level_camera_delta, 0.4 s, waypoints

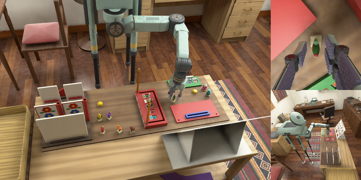R 268 989 867, 0 100 1, -87 0 50, 32. Base. Camera 1782, 3 74 68, 100 -5 0

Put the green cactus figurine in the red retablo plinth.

R499521500499499500499 B500500500
